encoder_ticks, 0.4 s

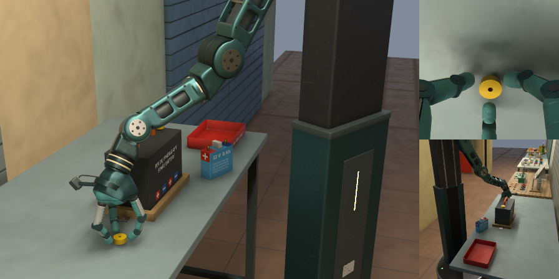R joints -79 24 41 27 -31 140, 138 457 807, 0 -1 -100, 19 -98 1, 42, tips 0 -29 152, 25 15 152, -25 15 152. Torso joints 841. Base. Camera -842 1039 1450, 71 -62 -35, -66 -75 0
1144,2324,2519,2356,1696,3639,42,0,-29,152,25,15,152,-25,15,152,841,0,0,2048

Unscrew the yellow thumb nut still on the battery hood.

1172,2213,2893,2259,1443,3760,42,0,-29,152,25,15,152,-26,15,152,841,0,0,2048
